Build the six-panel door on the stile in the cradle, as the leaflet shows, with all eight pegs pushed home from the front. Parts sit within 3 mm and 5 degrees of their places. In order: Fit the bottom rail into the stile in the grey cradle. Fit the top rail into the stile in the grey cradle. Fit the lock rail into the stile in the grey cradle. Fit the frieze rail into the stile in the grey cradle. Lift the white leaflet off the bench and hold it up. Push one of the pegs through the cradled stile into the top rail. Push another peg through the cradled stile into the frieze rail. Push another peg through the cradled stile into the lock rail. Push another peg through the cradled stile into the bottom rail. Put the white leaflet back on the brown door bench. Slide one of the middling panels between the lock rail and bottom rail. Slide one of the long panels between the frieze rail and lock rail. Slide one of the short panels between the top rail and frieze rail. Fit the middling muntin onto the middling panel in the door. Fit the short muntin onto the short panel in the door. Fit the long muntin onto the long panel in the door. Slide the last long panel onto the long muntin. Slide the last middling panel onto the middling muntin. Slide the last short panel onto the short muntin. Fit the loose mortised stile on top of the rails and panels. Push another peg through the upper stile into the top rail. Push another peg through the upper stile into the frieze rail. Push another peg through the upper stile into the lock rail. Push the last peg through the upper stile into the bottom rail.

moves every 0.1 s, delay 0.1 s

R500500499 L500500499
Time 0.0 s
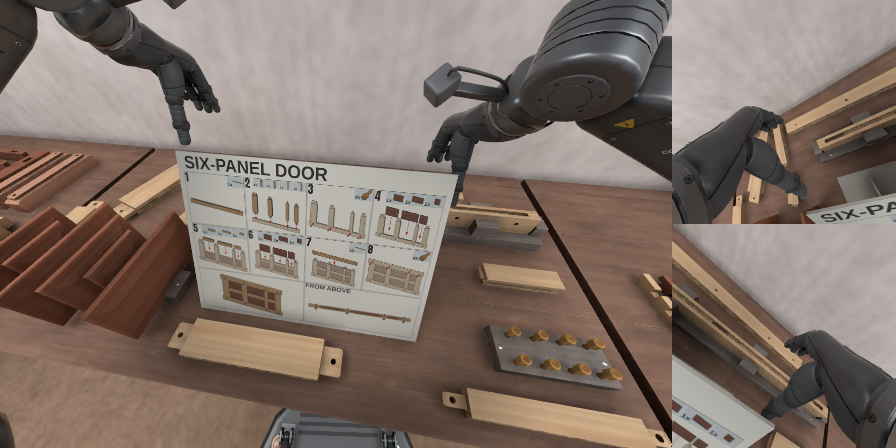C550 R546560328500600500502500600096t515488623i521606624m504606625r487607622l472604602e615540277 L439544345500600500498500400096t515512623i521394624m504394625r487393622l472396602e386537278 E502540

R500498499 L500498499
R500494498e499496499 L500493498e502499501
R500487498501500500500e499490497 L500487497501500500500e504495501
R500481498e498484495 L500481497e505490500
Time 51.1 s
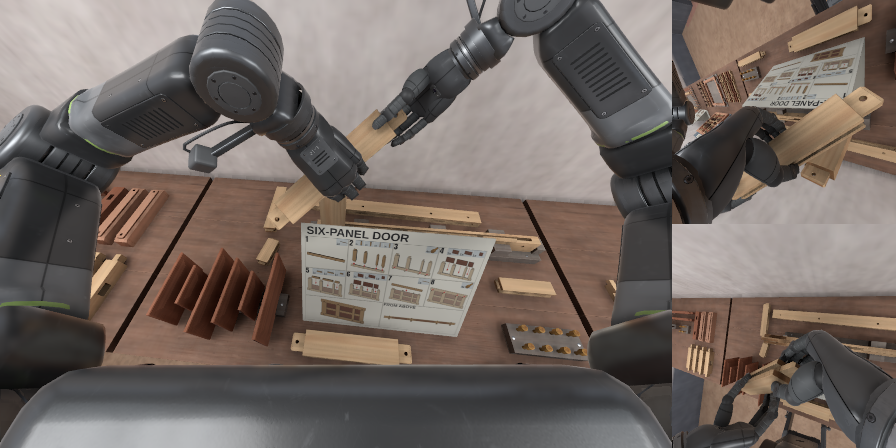C555 R517553338424548457502569573026t515525624i521565626m504566626r487565622l472566609e609550297 L497567323509568573437448557047t515485624i521423626m504423626r487423622l473428609e408547307 E500555

Rt501516495i500491497m500496498r500497499
Rt502525491i499486496m500492497r501495498
Rt503526491i499485496
Ri499484495m501492497
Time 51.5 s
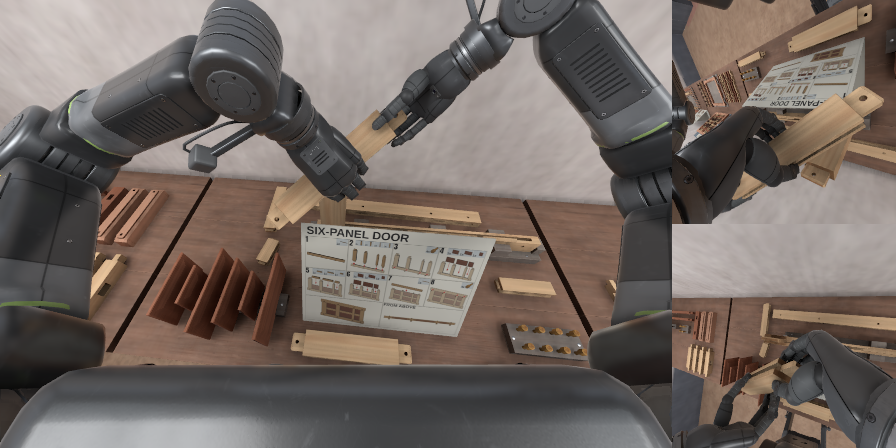C555 R517553338424548457502568573023t515528624i521565625m504566625r487565622l472562609e609551297 L497568323509568572437448557047t515485624i521423626m504423626r487423622l473428609e408547307 E500555

hold
Rt502526491
Rm500492498
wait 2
Lt500486498i500509498m500506498r500502500
Lt501500500i500501500m500501500r500501500
Lt500501500i500499500m500499500r500499500l500499500
Lt500501500i500498500m500498500r500498500l500498500
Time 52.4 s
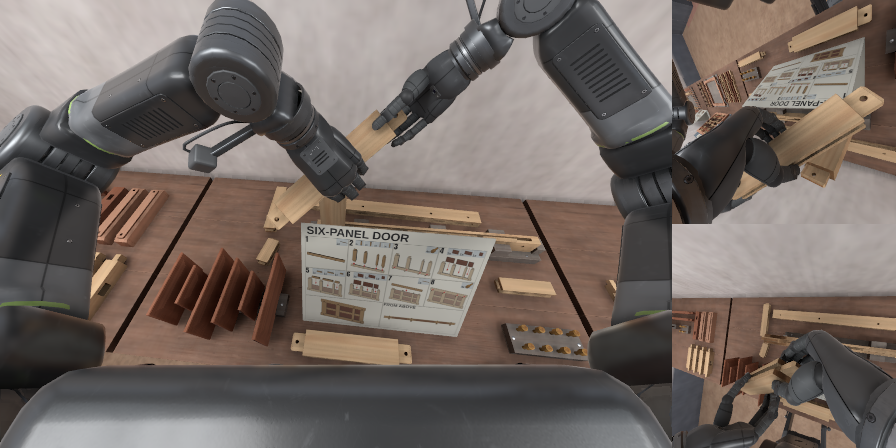C555 R517553338424548457502568573023t515527624i521565625m504565625r488565622l472562609e609551297 L497568323509568572437448557048t515486624i521423626m504423626r487423622l473428609e408547307 E500555

Lt500501500i500498500m500498500r500497500l500497500
Lt500502500i500498500m500498500r500497500l499496500
Lt500507500i500493500m500492500r500493500l499486500
Lt500506500i500492499m500492499l499485500
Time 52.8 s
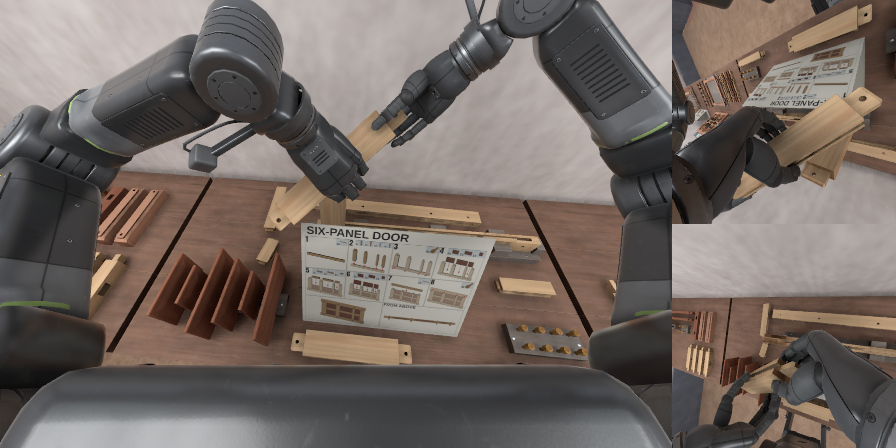C555 R517553338424548457502568573023t516527624i521565625m504565625r488564622l472562609e609551297 L497567324509568573437448557055t516489624i521418626m504419626r487419622l473424609e408547307 E500555

Lt500503500m500496499l500490500
Li500499500
Li500502500m500501500
hold
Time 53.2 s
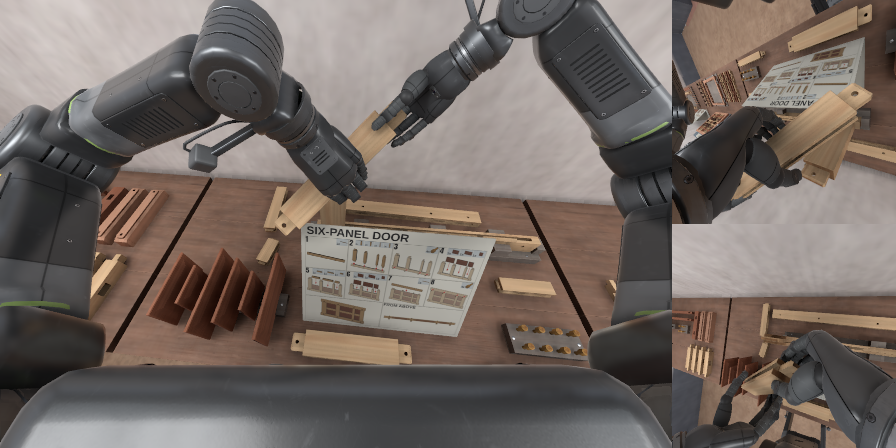C555 R517553338424549457503568573023t516527624i520565625m504565625r488564621l472562609e609550297 L497567324509568572436448557066t515493624i521411625m504413625r487414622l472410609e408547307 E500555

hold
hold
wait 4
L498492490
L497483480
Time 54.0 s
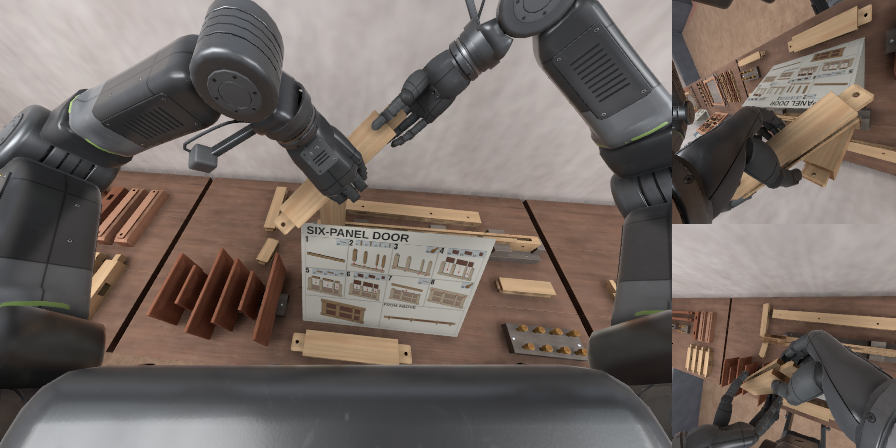C555 R517553338424549457502568573023t516527624i520565625m504565625r488564621l472562609e609550297 L497567324509568572437448557064t515493624i521413625m504413625r487414622l473411609e408547307 E500555

L496475471
R504499499 L496472469
R523499501503502503500e516500485 L497480477
R543497503506504505500 L498490488
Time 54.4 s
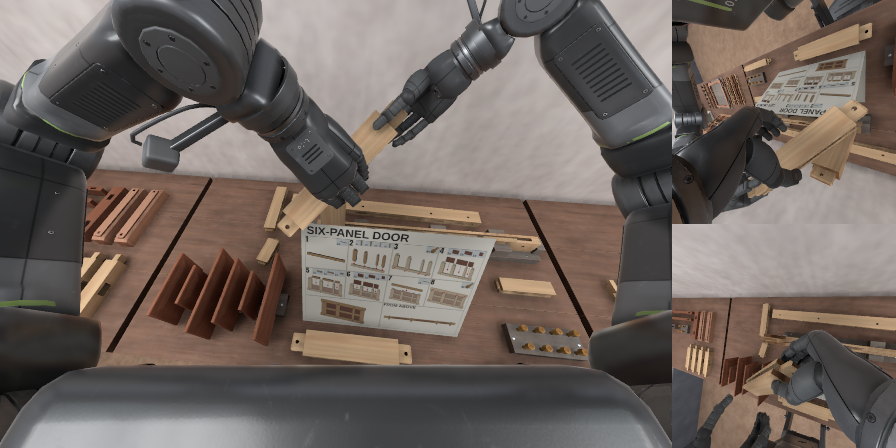C555 R518553338424548457502568573023t516527624i520565625m504565625r488564621l472562609e609550297 L495557312509568573437448557064t515493624i521414625m504413625r487414622l473411609e409540307 E500555

R555490505511506504500 L500497495
R556483506513506501500
R554483505513505497500
R554489503512503493500t500527490i500485495r500497499
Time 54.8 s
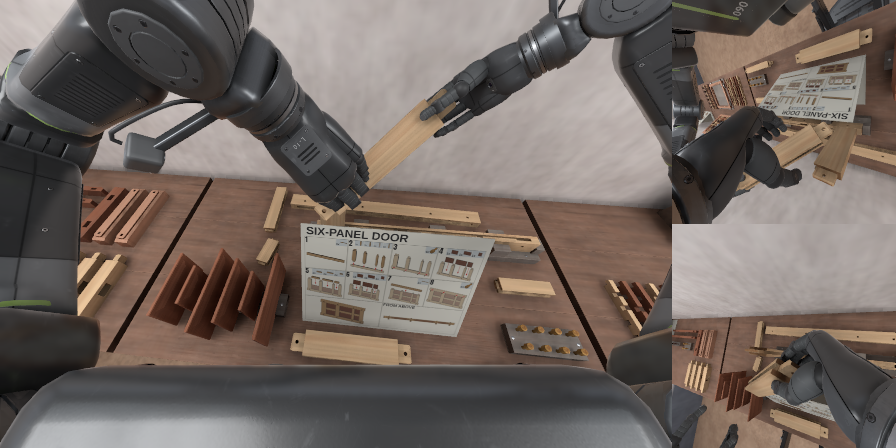C555 R539549341419551471506556583023t516527624i520565625m504565625r488564621l472562609e621551285 L495556311509568573437448557064t515493624i521414625m504413625r487414622l473411609e409538307 E500555

R556496501510500491500 L499501500
R556500499508499489500
R556504498507498488500
R555506498507498488500
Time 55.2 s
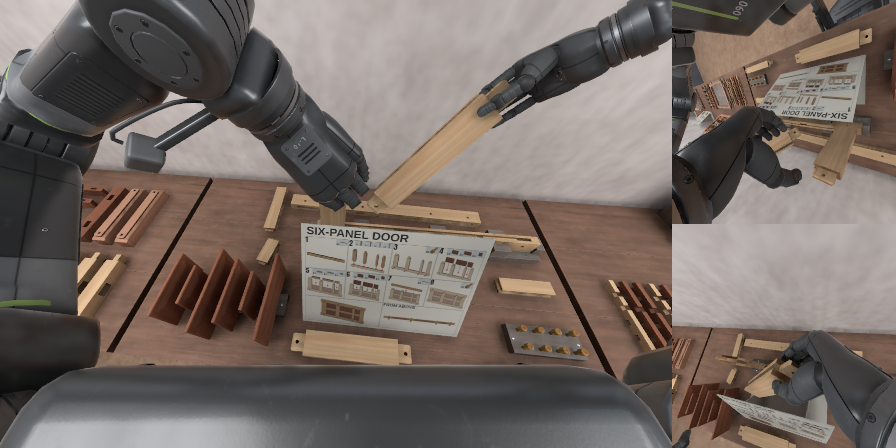C555 R560548342426563479513544589023t515527624i521565625m504565625r488564621l472562609e628550274 L495556311509568572437448557064t515493624i521414625m504413625r487414622l473411609e409538307 E500555

R554507497506497488500
R554509496506497487500
R553510496506496487500
R553511496505496487500
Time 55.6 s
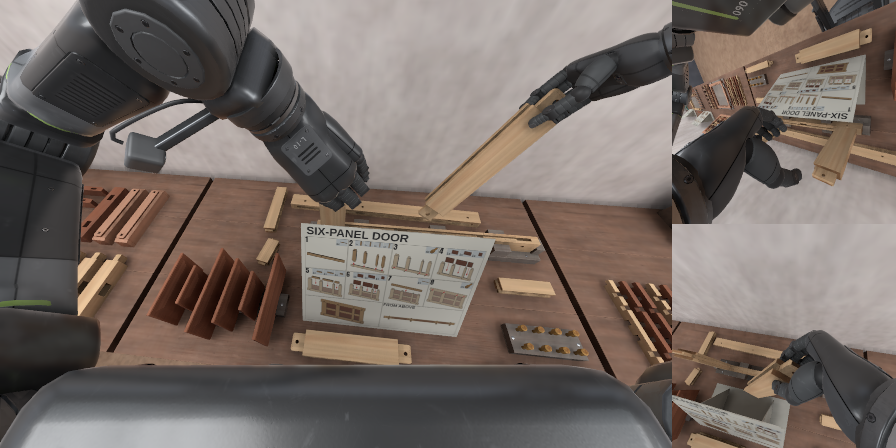C555 R587552342441579484516531594023t515527624i521565625m504565625r488564621l472562609e632549265 L495556311509568572437448557064t515493624i521414625m504413625r487414622l473411609e409538307 E500555

R553512496505496487500
R554514496505496487500
R553515495505495486500
R551516495505494486500
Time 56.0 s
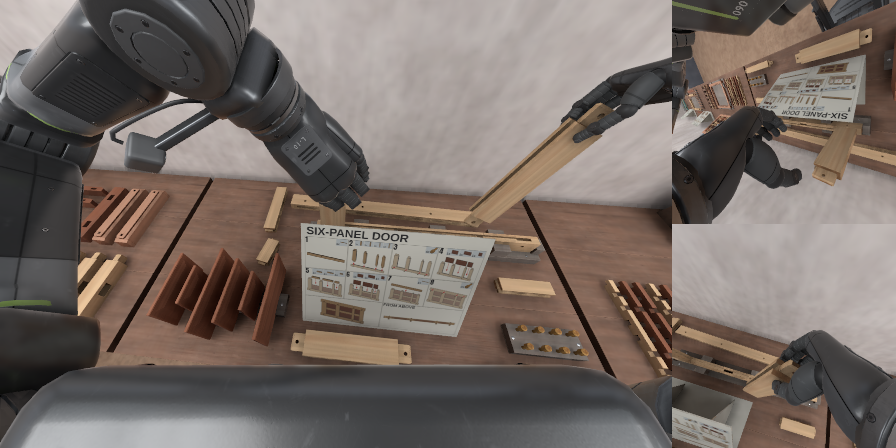C555 R610557341457589487515521597023t515527624i521565625m504565625r488565621l472562609e635549257 L495556311509568572437448557064t515493624i521414625m504413625r487414622l473411609e409538307 E500555

R551517495505494486500
R550519495505494485500
R548522495505494484500
R543526494505493484500
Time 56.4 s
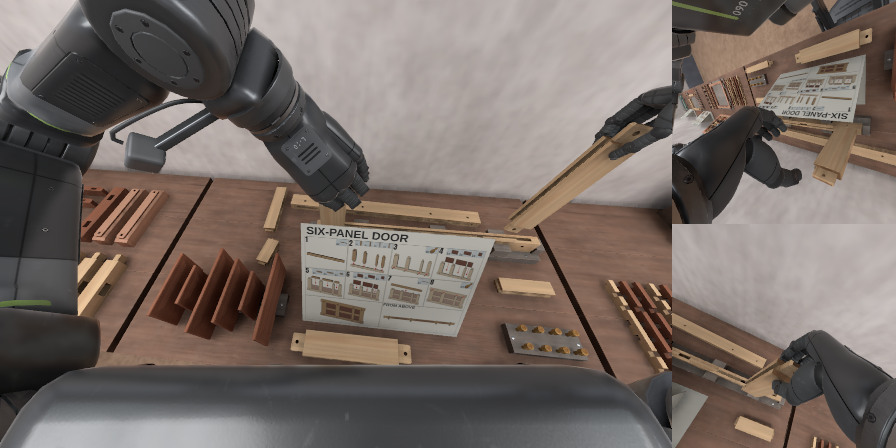C555 R632565339477597491510512599023t515527624i521565625m504565625r488565622l472562609e636549250 L495556311509568572437448557064t515493624i521414625m504413625r487414622l473411609e409538307 E500555

R529532496504494487500
R513535497503496492500
R502524499502498496500
R499510499
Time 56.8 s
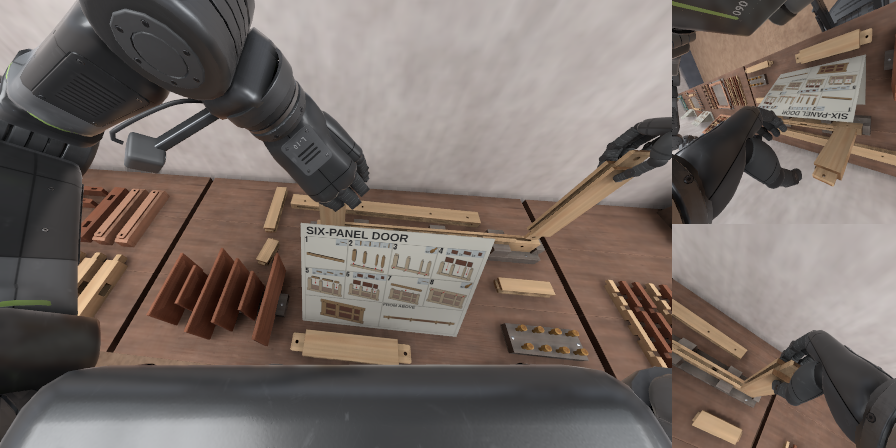C555 R643577338492600495504506600023t515527624i521565625m504565625r487565622l472562609e637548243 L495556311509568573437448557064t515493624i521414625m504413625r487414622l473411609e409538307 E500555

hold
hold
hold
hold
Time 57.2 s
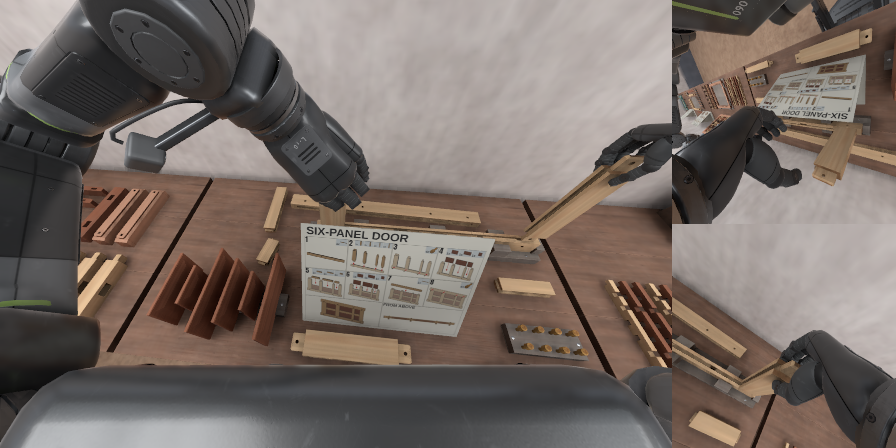C555 R643580338493600496504505600023t515527624i521565625m504565626r487565622l472562609e637548241 L495556311509568572437448557064t515493624i521414625m504413625r487414622l473411609e409538307 E500555

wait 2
R498499500
R498499501 L498501500
R498499501
hold
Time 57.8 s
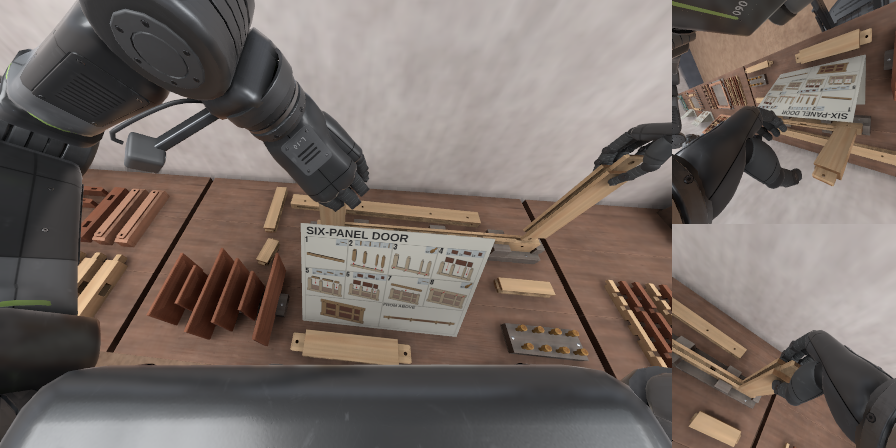C555 R643579339493600496504505600023t515527624i521565625m504565626r487565622l472562609e637548241 L495556311509568573437448557064t515493624i521414625m504413625r487414622l473411609e409538307 E500555

hold
R501501502500501500500
R503502504500502500500
R502503504
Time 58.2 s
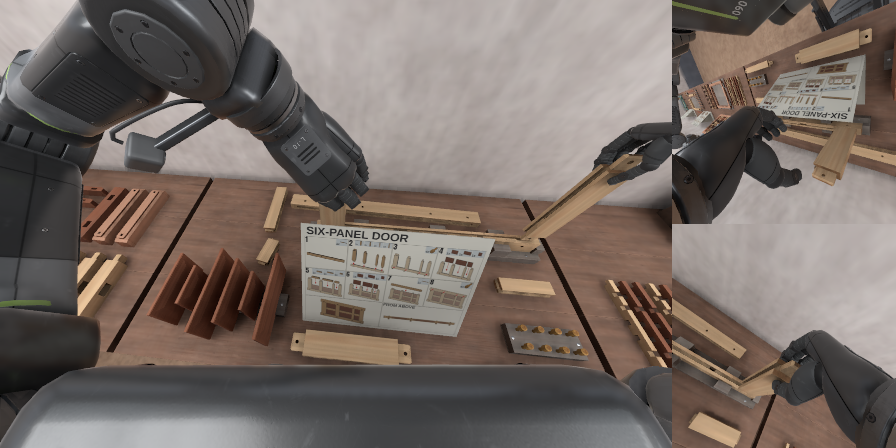C555 R643580339493600496504505600023t515527624i521565625m504565626r487565622l472562609e637548242 L495556311509568573437448557064t515493624i521414625m504413625r487414622l473411609e409538307 E500555

R500504502500501499500
R499506500
R499506499
R499504499
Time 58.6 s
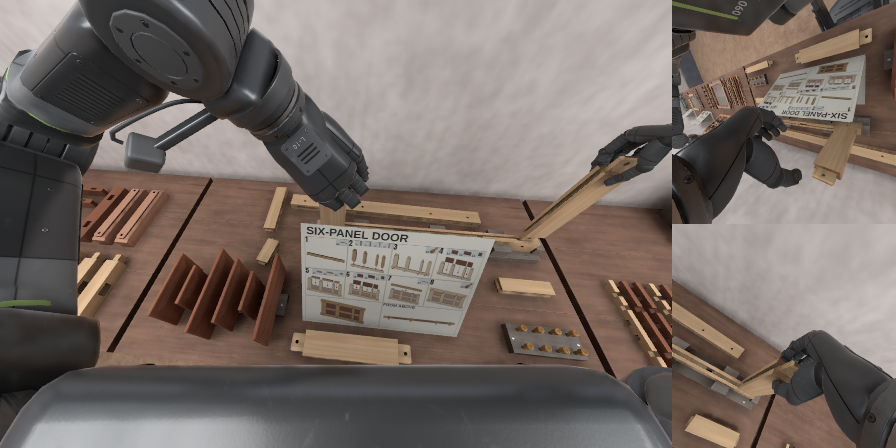C555 R644582340494600496506505600023t515527624i521565625m504565626r487565622l472562609e637548243 L495556311509568572437448557064t515493624i521414625m504413625r487414622l473411609e409538307 E500555

Rt502526491i500486496m500492497
hold
hold
hold
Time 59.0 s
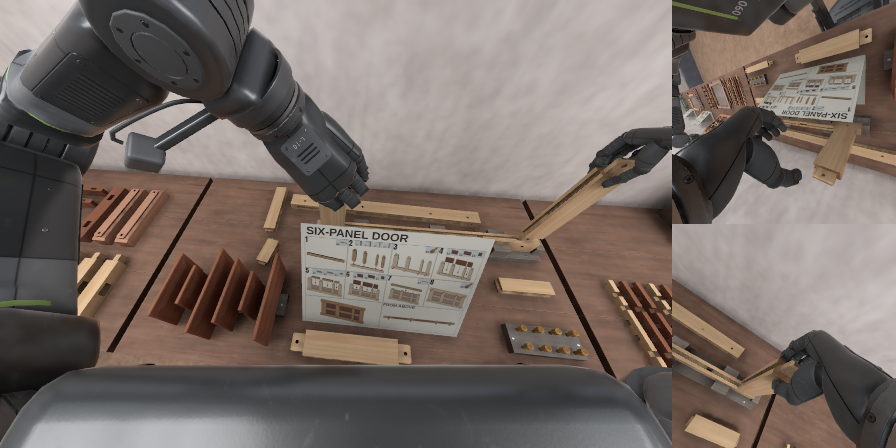C555 R644583340494600496506505600023t515527624i521565625m504565626r487565622l472562609e637548242 L495556311509568573437448557064t515493624i521414625m504413625r487414622l473411609e409538307 E500555

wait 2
R498504499
R497509498
R496513497501500499500
R497513497
R497512497501499499500
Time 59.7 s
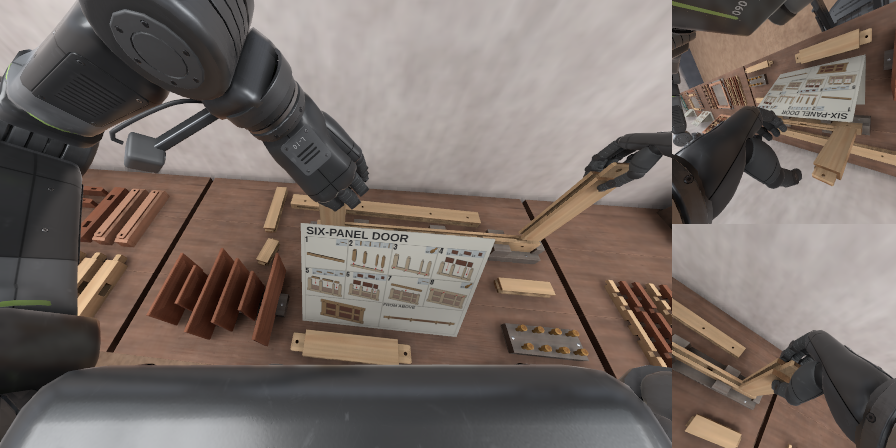C555 R643586339494600496506504600023t515527624i521565625m504565626r487565622l472562609e637548241 L495556311509568572437448557064t515493624i521414625m504413625r487414622l473411609e409538307 E500555

R497509498
R498505499
hold
hold
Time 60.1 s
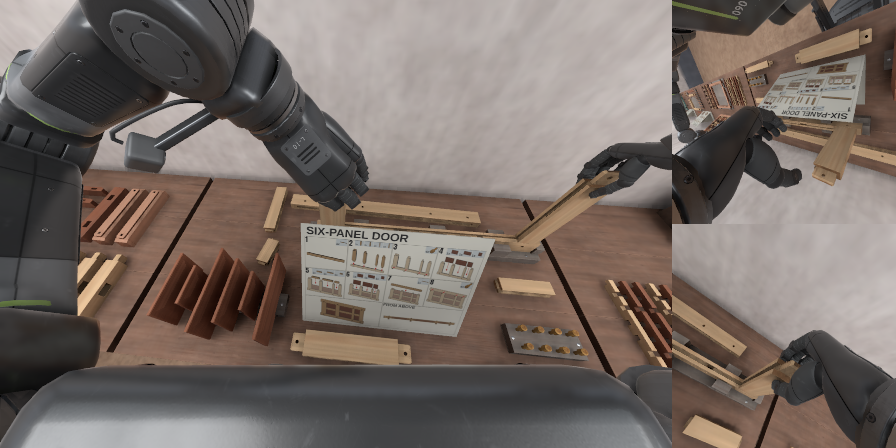C555 R643590339495600497505503600023t515527624i521565625m504565626r487565622l472562609e637547239 L495556311509568573437448557064t515493624i521414625m504413625r487414622l473411609e409538307 E500555

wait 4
Rt500513496i500493498m500496498r500498500
Rt500501500i500499500m500499500r500499500
Rt500499500i500501500m500501500r500501500l500501500
Rt500499500i500502500m500502500r500502500l500502500
Rt500499500i500502500m500503500r500503500l500503500
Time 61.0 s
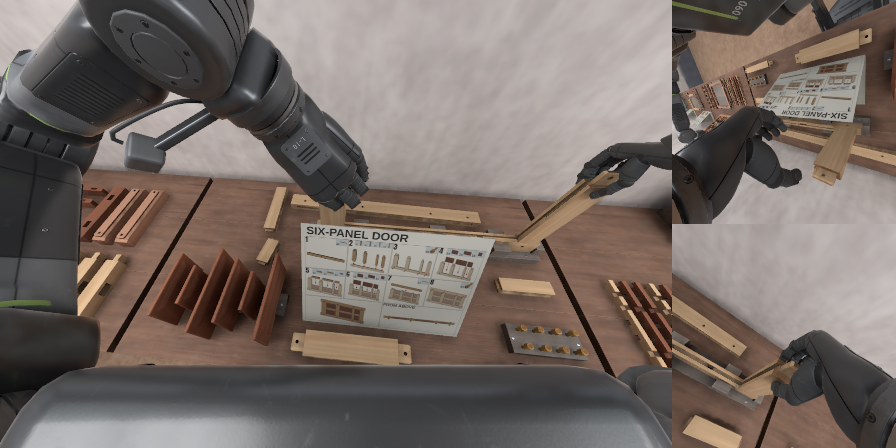C555 R643590339495600497505503600026t515525624i521566626m503566626r487565622l472562609e638547239 L495556311509568573437448557064t515493624i521414625m504413625r487414622l473411609e409538307 E500555

Rt500498500i500503500m500503500r500503500l500504500
Rt500493500i500507500m500507500r500508500l500511500
Rt500494500l500511500
Rt500497500l500509500
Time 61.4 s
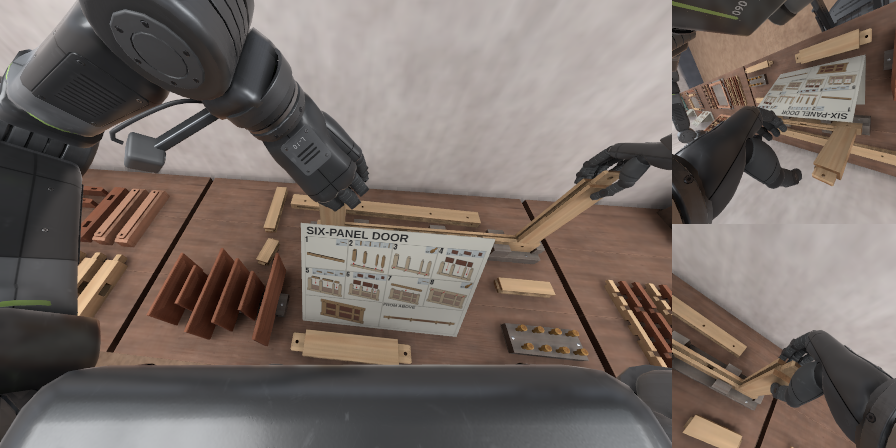C555 R643590339495600497505503600036t515521624i521572626m503572626r487572622l472571610e638547239 L495556311509568573437448557064t515493624i521414625m504413625r487414622l473411609e409538307 E500555

hold
hold
Rm501500500
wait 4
R499488499 L503520489497503502500t500505500i500495500m500495500r500494500l500496498
